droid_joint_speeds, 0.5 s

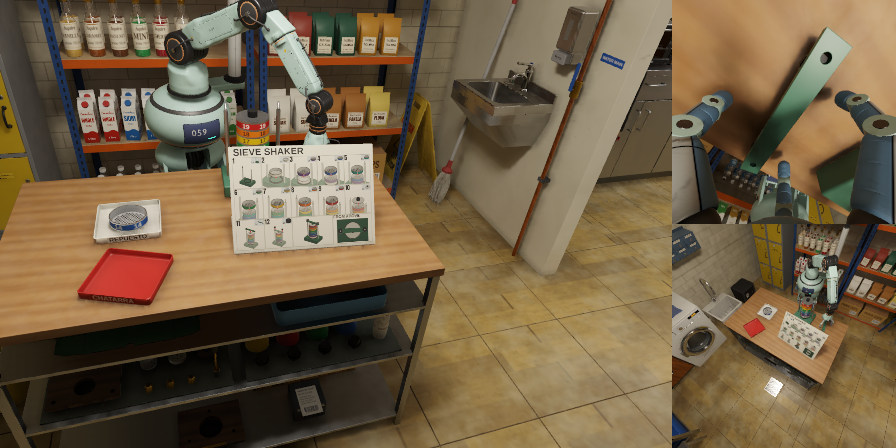R joints -27 51 86 -3 38 123, 493 266 35, -1 0 -100, -6 -100 0, 124, tips 0 -70 147, 61 35 147, -60 35 146. Torso joints 309. Base. Camera 1791 -581 879, -66 49 -57, 55 83 8

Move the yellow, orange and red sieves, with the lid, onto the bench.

[0.01, -0.38, 0.28, 0.00, 0.10, -0.52, 0.13, 0.000, 0.000, 0.000, 0.000, 0.000, 0.000, 0.000, 0.000, 0.000, 0.000, 0.000, 0.000, 0.000]
